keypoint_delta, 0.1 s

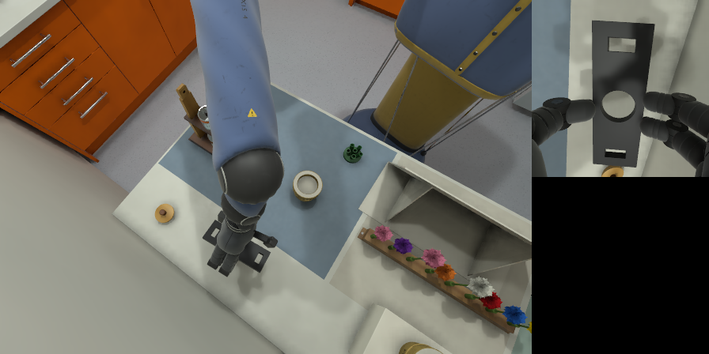R -105 672 48, -19 96 -20, -46 -27 -85, 48, tips 0 -38 162, 15 32 160, -15 32 160. Base. Camera 782, -4 94 33, 100 4 0

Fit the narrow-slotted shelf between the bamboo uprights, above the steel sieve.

R493472543466490459486484489t500506497i500494497m500496499 B500500500
